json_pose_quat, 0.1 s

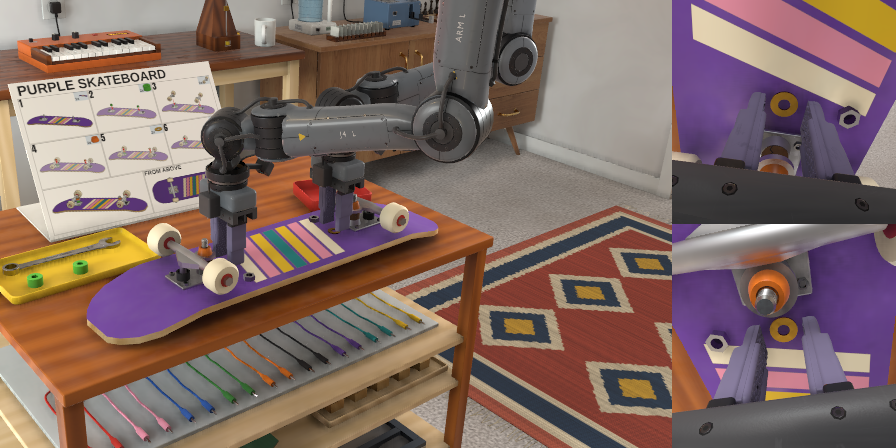R 282 15 805, 0 0 -100, -88 48 0, 32. L 396 224 806, 0 0 -100, -88 48 0, 32. Base. Camera -157 1337 1411, 29 -87 -40, -94 -33 4
{"right": {"position": [0.282, 0.015, 0.805], "rotation": [0.001, 0.509, -0.861, 0.001], "gripper": 0.032}, "left": {"position": [0.396, 0.224, 0.806], "rotation": [0.000, 0.509, -0.861, 0.000], "gripper": 0.032}, "base": [0.000, 0.000, 0.000]}

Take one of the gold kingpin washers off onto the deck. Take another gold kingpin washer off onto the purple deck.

{"right": {"position": [0.282, 0.014, 0.842], "rotation": [0.001, 0.509, -0.861, 0.002]}, "left": {"position": [0.397, 0.225, 0.843], "rotation": [0.001, 0.509, -0.861, 0.000]}}
